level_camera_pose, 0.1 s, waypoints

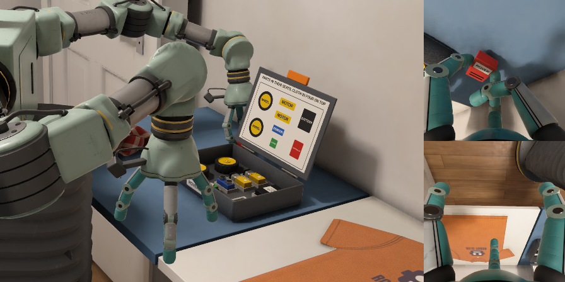R -35 513 940, 0 100 0, -9 0 100, 142, tips 0 -82 147, 71 41 147, -71 41 147. L 132 674 1746, 18 97 -18, -20 22 96, 35, tips 0 -28 102, 38 -22 147, -3 0 142. Base. Camera 1494, 2 37 93, 100 -6 0
R491628485500600500491500600142t500500500i500500500m500500500 L533669686518597482480522596035t500500500i500500500m500500500 B500500500

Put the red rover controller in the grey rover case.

L529665691518597482482522596020t500500499i490506499m509495497 B500500499
